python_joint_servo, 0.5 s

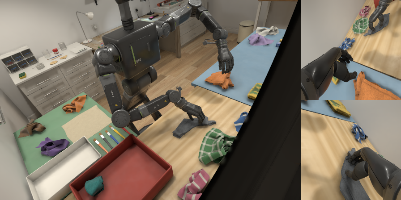R joints 37 21 -70 103 12 -64 44, 417 35 822, 9 4 -100, 85 51 10, 26, tips 15 26 124, 21 68 126, 4 67 125, -13 68 122, -28 70 109. L joints 0 98 -22 114 112 -29 -34, 376 374 968, 6 -5 -100, -76 64 -7, 40, tips 15 -19 124, 21 -74 126, 4 -74 125, -13 -75 122, -27 -76 109. Torso joints 357. Base. Camera 843 -561 1619, -63 44 -64, 68 72 -17
right.servo_j([0.638, 0.363, -1.217, 1.796, 0.217, -1.111, 0.768])
right.gripper.move(0.026)
right.move_thumb(0.015, 0.026, 0.124)
right.move_index(0.021, 0.068, 0.126)
right.move_middle(0.004, 0.067, 0.125)
right.move_ring(-0.013, 0.068, 0.122)
right.move_little(-0.028, 0.070, 0.109)
left.servo_j([0.002, 1.712, -0.382, 1.990, 1.957, -0.500, -0.597])
left.gripper.move(0.040)
left.move_thumb(0.015, -0.019, 0.124)
left.move_index(0.021, -0.074, 0.126)
left.move_middle(0.004, -0.074, 0.125)
left.move_ring(-0.013, -0.075, 0.122)
left.move_little(-0.027, -0.076, 0.109)
torso.move(0.357)
base.move(0.000, 0.000, 0.000)

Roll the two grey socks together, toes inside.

right.servo_j([0.656, 0.341, -1.214, 1.763, 0.241, -1.117, 0.753])
right.gripper.move(0.048)
right.move_thumb(0.015, 0.014, 0.124)
right.move_index(0.021, 0.075, 0.126)
right.move_middle(0.004, 0.076, 0.125)
right.move_ring(-0.013, 0.075, 0.122)
right.move_little(-0.028, 0.077, 0.109)
